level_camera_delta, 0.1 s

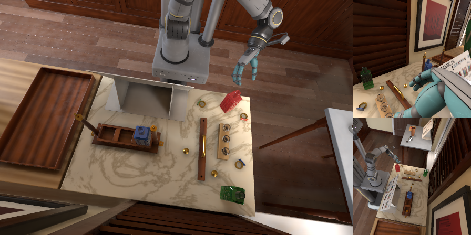R 309 507 380, 25 75 -61, -93 0 -37, 54, tips 12 5 105, 18 72 106, 4 73 105. Base. Camera 802, 7 92 39, 100 -8 0

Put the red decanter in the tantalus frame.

R518541559500510500500t500500500i500500500m500500500
